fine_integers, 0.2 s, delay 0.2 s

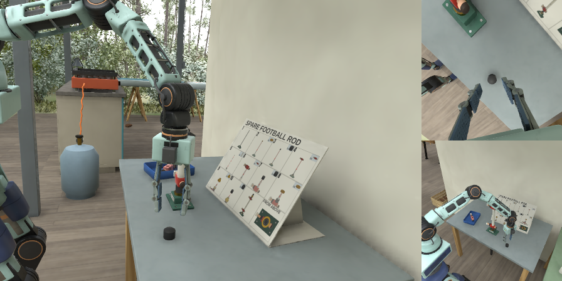R 510 -342 92, -1 0 -100, 87 -48 -1, 56. Base. Camera 312 -1081 453, 36 90 -23, 93 -35 7
51007,-34237,9219,-27020,-15917,45,5608,0,0,0

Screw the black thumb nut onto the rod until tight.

50855,-34577,7168,-26709,-16486,5,5608,16,22,1
